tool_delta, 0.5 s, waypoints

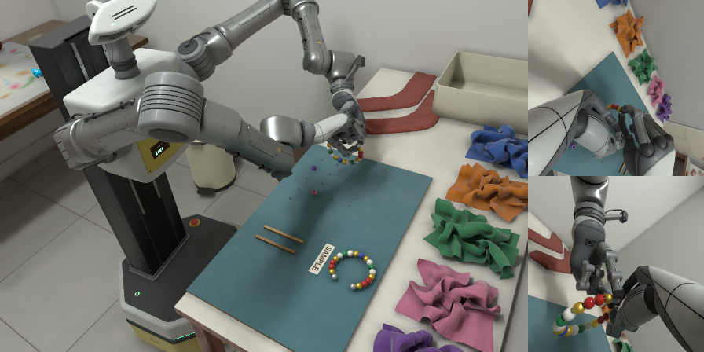R 174 666 864, 65 76 -4, 71 -59 38, 1, tips 18 38 122, 19 62 124, 7 47 69, -11 45 61. L 135 648 890, -45 7 -89, -55 -81 21, 1, tips 17 -38 134, 17 -63 135, 7 -49 68, -11 -47 60. Camera 786, -7 65 76, 99 11 0

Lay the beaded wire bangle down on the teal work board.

R500498500500499537499t500507498i501493496m500501499r499502499 L500500499500500500499t507484495i503516493m500500500r500500500
